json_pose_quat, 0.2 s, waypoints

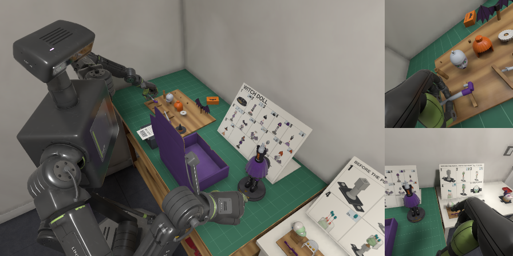R 472 -233 348, 0 51 -86, 100 -1 0, 71, tips 15 -12 123, 15 105 124, 6 44 75, -10 40 67, -21 39 62. L 144 654 55, 0 -1 -100, -77 -64 1, 0, tips 17 -35 106, 19 -53 108, 6 -44 65, -10 -41 58, -22 -41 52. Base. Camera 387 -599 954, 0 74 -68, 100 -1 -1
{"right": {"position": [0.472, -0.233, 0.348], "rotation": [0.184, -0.685, -0.680, -0.186], "gripper": 0.071, "thumb": [0.015, -0.012, 0.123], "index": [0.015, 0.105, 0.124], "middle": [0.006, 0.044, 0.075], "ring": [-0.010, 0.040, 0.067], "little": [-0.021, 0.039, 0.062]}, "left": {"position": [0.144, 0.654, 0.055], "rotation": [0.007, 0.904, -0.427, 0.003], "gripper": 0.000, "thumb": [0.017, -0.035, 0.106], "index": [0.019, -0.053, 0.108], "middle": [0.006, -0.044, 0.065], "ring": [-0.010, -0.041, 0.058], "little": [-0.022, -0.041, 0.052]}, "base": [0.000, 0.000, 0.000]}

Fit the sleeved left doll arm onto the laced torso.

{"right": {"position": [0.481, -0.212, 0.352], "rotation": [0.207, -0.705, -0.652, -0.188], "gripper": 0.053, "thumb": [0.015, 0.002, 0.124], "index": [0.015, 0.091, 0.125], "middle": [0.006, 0.044, 0.074], "little": [-0.021, 0.039, 0.059]}, "left": {"position": [0.168, 0.637, 0.067], "rotation": [0.008, 0.903, -0.429, 0.019], "thumb": [0.018, -0.038, 0.105], "index": [0.020, -0.050, 0.106], "ring": [-0.010, -0.042, 0.058], "little": [-0.021, -0.040, 0.053]}}
